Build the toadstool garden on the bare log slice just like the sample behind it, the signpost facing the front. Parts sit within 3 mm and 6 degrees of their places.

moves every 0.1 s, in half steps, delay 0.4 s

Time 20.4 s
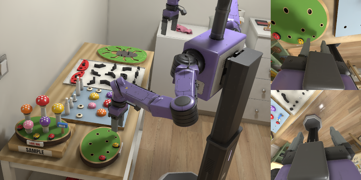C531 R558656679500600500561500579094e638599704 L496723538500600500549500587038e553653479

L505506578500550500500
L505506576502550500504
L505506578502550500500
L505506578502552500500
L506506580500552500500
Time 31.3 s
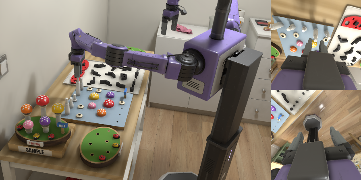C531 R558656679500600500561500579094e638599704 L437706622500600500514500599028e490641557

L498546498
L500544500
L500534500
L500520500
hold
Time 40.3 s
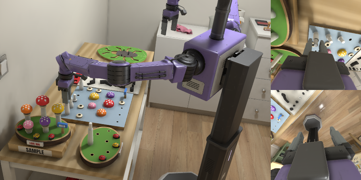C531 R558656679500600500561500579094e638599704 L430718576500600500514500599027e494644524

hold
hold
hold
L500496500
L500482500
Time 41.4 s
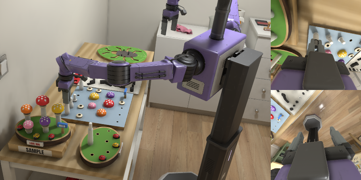C531 R558656679500600500561500579094e638599704 L430718576500600500514500599013e494644524

L594488417
L603504408
L607514407
L607518407e600544404
L607522407e611538412
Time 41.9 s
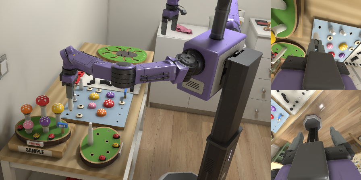C531 R558656679500600500561500579094e638599704 L438707570499600500514500599013e500642513

L601520410e613532424
L594518415e610530438
L575514432
L558512449
L533508471
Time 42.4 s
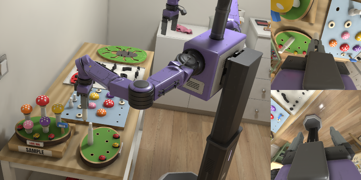C531 R558656679500600500561500579094e638599704 L458709551499600500514500599013e518649492

hold
hold
hold
hold
hold
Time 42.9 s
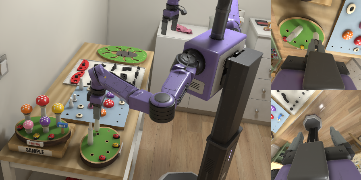C531 R558656679500600500561500579094e638599704 L473712538499600500514500599013e536654483

L500508500
L500516498
L500522498
L500522498
L500522500
L500522500
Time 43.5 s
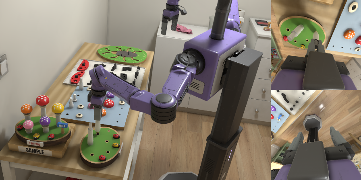C531 R558656679500600500561500579094e638599704 L473713538500600500514500599013e536654483

L500516500
hold
hold
hold
L500502500500500500511
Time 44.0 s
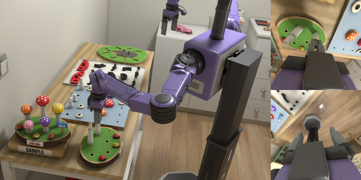C531 R558656679500600500561500579094e638599704 L473717538500600500514500599013e536654483

hold
hold
hold
L500490500
L500472500
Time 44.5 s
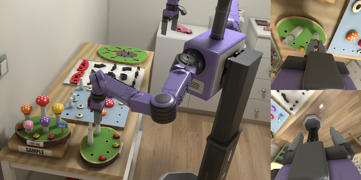C531 R558656679500600500561500579094e638599704 L473718538500600500514500599024e536655483

L499450504
L496432510
L491428529
L482436556
L471454586
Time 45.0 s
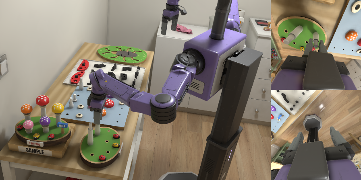C531 R558656679500600500561500579094e638599704 L473716537500600500514500599024e536654483

L460474613
L456490628
L454502636
L454510638
L454516638
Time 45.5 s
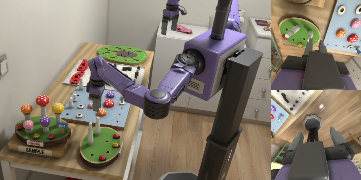C531 R558656679500600500561500579094e638599704 L470704547500600500514500599024e530652485

L454518638502500500503
L452520638
L452520638
L452520638e437490627
L453522640e446502635
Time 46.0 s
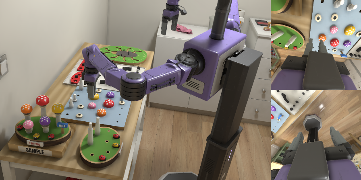C531 R558656679500600500561500579094e638599704 L461704573500600499514501599024e508645501

L454522638
L454524638
L452526638
L453526634
L454526628
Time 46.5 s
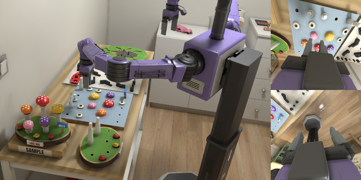C531 R558656679500600500561500579094e638599704 L451708601501600499514500599027e493641526

Re502500500 L461522611e518534645
L469518586
L478512555
L487508528
L492504509
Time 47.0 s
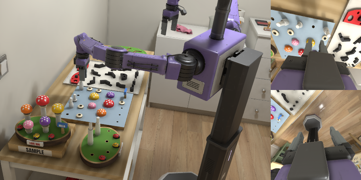C531 R558656679500600500561500579094e638599704 L442713628501600500514500599027e489644557

hold
hold
hold
L498510498
L496522497
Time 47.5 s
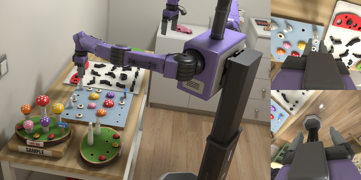C531 R558656679500600500561500579094e638599704 L439715637500600500514500599027e493649574

L498540498
L498548498
L500546500
L500534500
L500520500
hold
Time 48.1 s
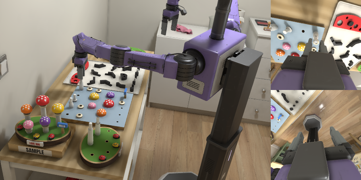C531 R558656679500600500561500579094e638599704 L439718637500600500514500599027e493650575

hold
L500500500500500500473
hold
hold
hold
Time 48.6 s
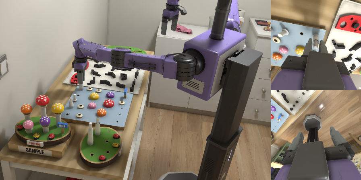C531 R558656679500600500561500579094e638599704 L439725637500600500514500599027e494653576

L500496500
L500482500
L500462498
L502442490
L504430476
L505430446e476464417
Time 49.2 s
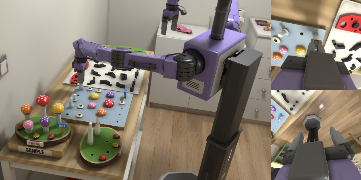C531 R558656679500600500561500579094e638599704 L439725637500600500514500599013e494653576

L507438412
L510452382
L511462364
L515474354
L515482352
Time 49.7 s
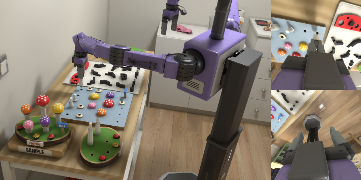C531 R558656679500600500561500579094e638599704 L439715634499600500514500599013e492647570

L518488351e524500362
L516490350
L516492350
L516492350
L518494351
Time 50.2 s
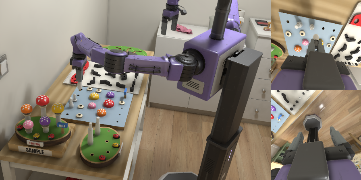C531 R558656679500600500561500579094e638599704 L441707609499600501514500599013e490641541

L518494351
L518496351
L518496351
L520500349
L522500350
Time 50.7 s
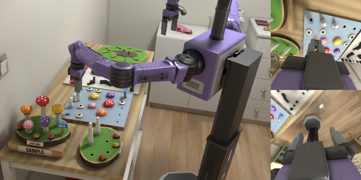C531 R558656679500600500561500579094e638599704 L444705579500600501514499599013e498643515

L524504350
L526506352e584522437
L531512355e583516445
L539520357e588518450
L552528365
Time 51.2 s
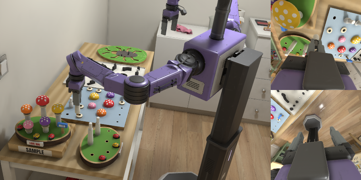C531 R558656679500600500561500579094e638599704 L448704550500600501514499599013e513647496

L565536373
L578544392
L582548411
L574544438
L558534459
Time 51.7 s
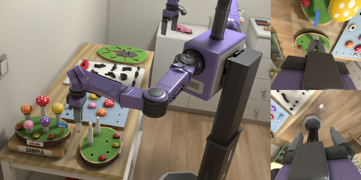C531 R558656679500600500561500579094e638599704 L454707521500600501514499599013e530651485

L536522480
hold
hold
L500500500
hold
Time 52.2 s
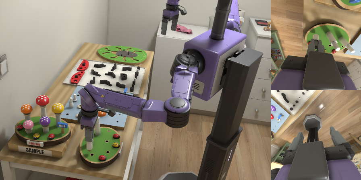C531 R558656679500600500561500579094e638599704 L469716504500600500514500599013e549656479

hold
L500506500
L498514502
L498520502
L498522502e500512502
L500522500
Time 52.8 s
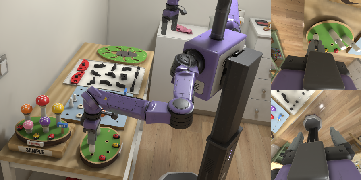C531 R558656679500600500561500579094e638599704 L471717502500600500514500599013e551656479

L502522500
hold
L500510500
hold
hold
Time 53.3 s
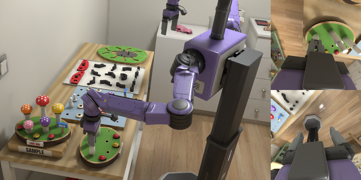C531 R558656679500600500561500579094e638599704 L471721503500600500514500599013e551657479

L500500500500500500511
hold
hold
hold
L500496500
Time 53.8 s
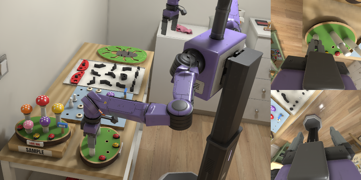C531 R558656679500600500561500579094e638599704 L471722503500600500514500599013e551658479

L500480500
L500458500
L497428506
L493406517
L481402541
L468414568
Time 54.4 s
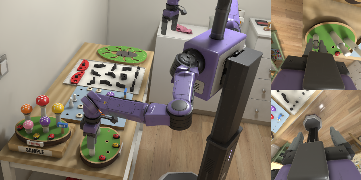C531 R558656679500600500561500579094e638599704 L471722503500600500514500599024e551658479

L453438597
L443462620
L438488633
L439508640
L444524638
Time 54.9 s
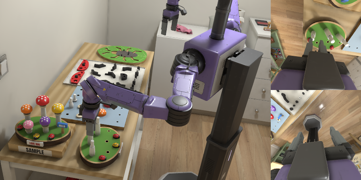C531 R558656679500600500561500579094e638599704 L469706507500600500514500599024e548653479

L444532638500500502503
L444538636
L444540638
L444542636
L444542636
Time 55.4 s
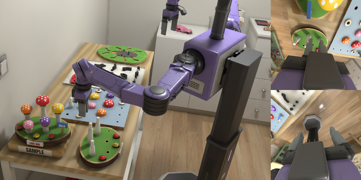C531 R558656679500600500561500579094e638599704 L457702533501600500514500599024e527648487

L442542636
L442542634
L443540630
L448538623
L456530600
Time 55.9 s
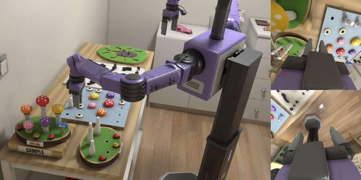C531 R558656679500600500561500579094e638599704 L446710560500600499514501599027e506646503

L467522575
L481514541
L491506519
hold
hold
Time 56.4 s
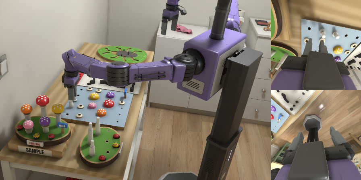C531 R558656679500600500561500579094e638599704 L435718586501600499514501599027e493646528

hold
hold
L498510500e502512498
L496524497
L497540495
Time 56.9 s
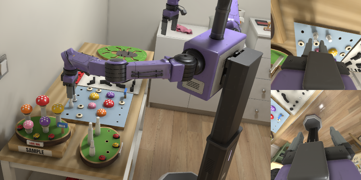C531 R558656679500600500561500579094e638599704 L433720591500600500514500599027e491647534

L498548498
L500544500
L502536500
L500520500
hold
L500502500
